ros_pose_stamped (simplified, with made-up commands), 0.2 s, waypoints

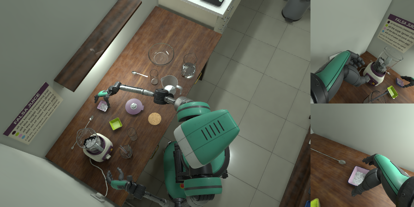R 664 -455 63, 21 46 -86, 90 -44 -1, 96, tips 15 -12 123, 21 104 125, 4 106 126, -12 107 121, -28 104 102. L 527 78 304, 29 -79 -54, -94 -34 0, 38, tips 15 -20 124, 21 -73 126, 4 -74 126, -13 -74 122, -28 -76 110. Base. Camera 237 266 1794, 1 -37 -93, -100 6 -4
right_pose: {position: {x: 0.6637, y: -0.4546, z: 0.0630}, orientation: {x: -0.818, y: -0.511, z: -0.219, w: 0.144}}
right_gripper: {position: 0.0960}
right_thumb: {thumb_x: 0.0153, thumb_y: -0.0119, thumb_z: 0.1231}
right_index: {index_x: 0.0206, index_y: 0.1038, index_z: 0.1248}
right_middle: {middle_x: 0.0042, middle_y: 0.1064, middle_z: 0.1255}
right_ring: {ring_x: -0.0122, ring_y: 0.1072, ring_z: 0.1215}
right_little: {little_x: -0.0280, little_y: 0.1045, little_z: 0.1020}
left_pose: {position: {x: 0.5269, y: 0.0783, z: 0.3037}, orientation: {x: 0.719, y: -0.505, z: 0.392, w: 0.273}}
left_gripper: {position: 0.0382}
left_thumb: {thumb_x: 0.0154, thumb_y: -0.0204, thumb_z: 0.1241}
left_index: {index_x: 0.0212, index_y: -0.0732, index_z: 0.1257}
left_middle: {middle_x: 0.0036, middle_y: -0.0738, middle_z: 0.1255}
left_ring: {ring_x: -0.0125, ring_y: -0.0739, ring_z: 0.1215}
left_little: {little_x: -0.0279, little_y: -0.0757, little_z: 0.1097}
base: {forward: 0.0000, left: 0.0000, turn_left: 0.000}

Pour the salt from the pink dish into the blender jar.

right_pose: {position: {x: 0.6660, y: -0.4497, z: 0.0371}, orientation: {x: -0.819, y: -0.511, z: -0.219, w: 0.143}}
right_thumb: {thumb_x: 0.0154, thumb_y: -0.0119, thumb_z: 0.1232}
right_index: {index_x: 0.0205, index_y: 0.1052, index_z: 0.1245}
right_middle: {middle_x: 0.0043, middle_y: 0.1060, middle_z: 0.1254}
right_ring: {ring_x: -0.0121, ring_y: 0.1071, ring_z: 0.1215}
right_little: {little_x: -0.0279, little_y: 0.1045, little_z: 0.1020}
left_pose: {position: {x: 0.5271, y: 0.0783, z: 0.3036}, orientation: {x: 0.719, y: -0.505, z: 0.392, w: 0.273}}
left_thumb: {thumb_x: 0.0154, thumb_y: -0.0200, thumb_z: 0.1241}
left_ring: {ring_x: -0.0125, ring_y: -0.0735, ring_z: 0.1215}
left_little: {little_x: -0.0278, little_y: -0.0759, little_z: 0.1097}
